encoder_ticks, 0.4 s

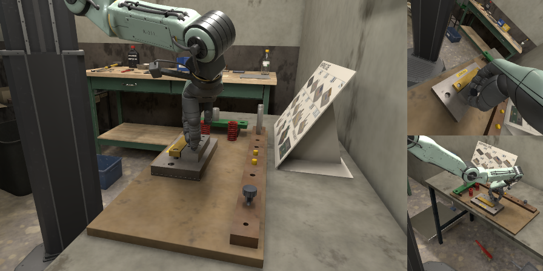R joints -31 41 39 28 -105 -130, 496 340 100, 0 0 -100, -95 31 0, 20, tips 19 35 148, 31 74 150, 8 75 150, -13 48 79. Torso joints 839. Base. Camera 1065 107 321, -86 39 -33, 41 91 2
1699,2517,2496,2367,853,572,20,19,35,148,31,74,150,8,75,150,-13,48,79,839,0,0,2048

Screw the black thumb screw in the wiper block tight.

1720,2457,2606,2417,872,708,4,20,42,147,30,71,149,8,72,148,-13,48,75,839,0,0,2048
